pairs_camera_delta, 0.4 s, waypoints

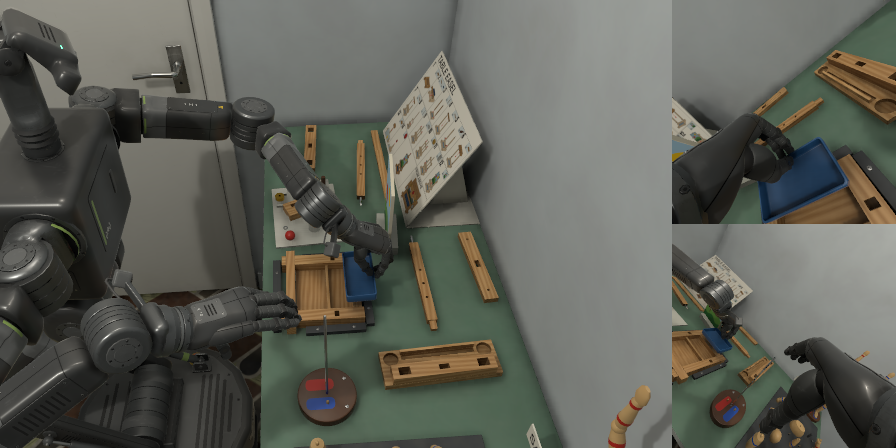R -120 159 845, 37 50 79, 79 -61 1, 96, tips 15 -12 123, 21 106 124, 4 106 125, -13 107 122, -28 104 102. L 81 102 1228, 6 72 70, -100 9 -1, 0, tips 15 -41 123, 24 -54 125, 6 -54 124, -10 -43 56, -22 -42 51. Base. Camera 1021, 0 -71 -71

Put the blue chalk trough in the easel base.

R: position x=+0 y=+1 z=-1 | L: position x=-92 y=-4 z=+0 rotation rx=-0.4 ry=+1.5 rz=-1.5 thumb thumb_x=+2 thumb_y=-13 thumb_z=-5 index index_x=-1 index_y=+6 index_z=-3 middle middle_x=+0 middle_y=+6 middle_z=-3 ring ring_x=+0 ring_y=+0 ring_z=+0 little little_x=+0 little_y=+0 little_z=+0
